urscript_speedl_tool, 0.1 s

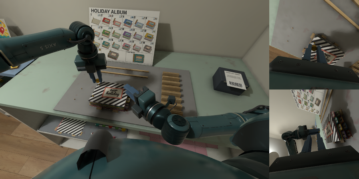R -23 330 288, -62 13 77, 17 98 -3, 18. L -171 376 392, 0 100 0, 99 0 13, 18. Base. Head -14 49. Camera 470, 0 75 66, 100 0 0

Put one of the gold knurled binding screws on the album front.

speedl(in_tool([0.000, 0.000, 0.000, 0.00, 0.00, 0.00]), a=5) # right
rq_move(212) # right
speedl(in_tool([0.020, -0.002, 0.050, 0.00, 0.00, 0.00]), a=5) # left
rq_move(255) # left
set_base([0.000, 0.000, 0.00])
set_head([0.00, 0.00])
